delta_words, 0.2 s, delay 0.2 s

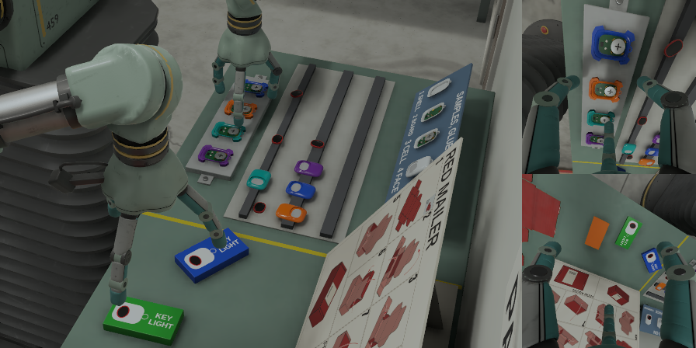R -119 726 687, 0 100 0, 36 0 93, 142, tips 0 -82 147, 71 41 147, -71 41 147. L -14 912 1243, 0 100 0, 93 0 37, 100, tips 0 55 151, 49 -28 151, -54 -31 152. Camera 946, 1 66 75, 100 -2 0

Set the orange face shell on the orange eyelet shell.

R right 0 tipaway 0 L right 0 close 23t500486496i490505497m510506499
